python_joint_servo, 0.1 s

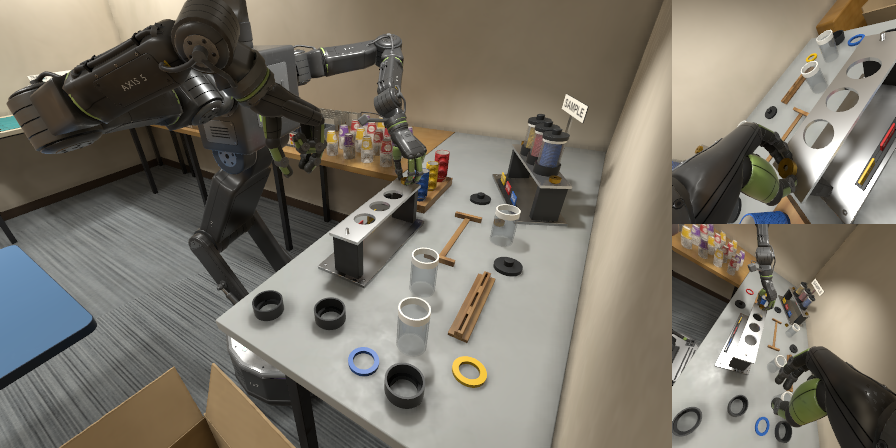R joints 131 81 -110 97 125 -82 -43, 402 -371 363, -1 0 -100, 46 89 0, 18, tips 15 30 124, 24 63 125, 6 63 125, -10 40 66, -21 39 60. L joints 98 43 -116 118 51 -46 62, 457 96 147, 0 1 -100, -85 53 0, 22, tips 15 -28 124, 24 -65 125, 6 -66 125, -10 -40 58, -22 -41 53. Torso joints 465. Base. Camera 701 -810 573, -40 75 -53, 90 44 -6
right.servo_j([2.281, 1.414, -1.928, 1.698, 2.174, -1.437, -0.756])
right.gripper.move(0.018)
right.move_thumb(0.015, 0.030, 0.124)
right.move_index(0.024, 0.063, 0.125)
right.move_middle(0.006, 0.063, 0.125)
right.move_ring(-0.010, 0.040, 0.066)
right.move_little(-0.021, 0.039, 0.060)
left.servo_j([1.715, 0.749, -2.025, 2.062, 0.889, -0.804, 1.079])
left.gripper.move(0.022)
left.move_thumb(0.015, -0.028, 0.124)
left.move_index(0.024, -0.065, 0.125)
left.move_middle(0.006, -0.066, 0.125)
left.move_ring(-0.010, -0.040, 0.058)
left.move_little(-0.022, -0.041, 0.053)
torso.move(0.465)
base.move(0.000, 0.000, 0.000)

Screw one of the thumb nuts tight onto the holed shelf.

right.servo_j([2.282, 1.412, -1.927, 1.696, 2.175, -1.438, -0.757])
left.servo_j([1.836, 0.732, -2.179, 1.976, 1.194, -0.515, 0.610])
left.gripper.move(0.007)
left.move_thumb(0.015, -0.047, 0.118)
left.move_index(0.023, -0.057, 0.123)
left.move_middle(0.006, -0.060, 0.123)
left.move_ring(-0.010, -0.041, 0.057)
left.move_little(-0.021, -0.041, 0.052)
